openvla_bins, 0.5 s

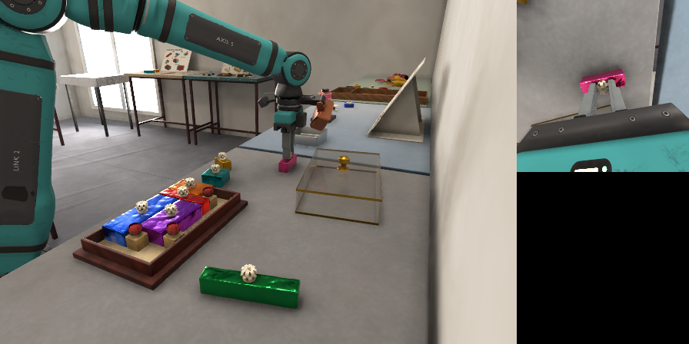R 84 -56 898, 1 93 38, 41 -35 84, 21. Camera 1137, -1 -93 -38

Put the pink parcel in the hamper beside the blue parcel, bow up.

124 106 115 128 138 133 0
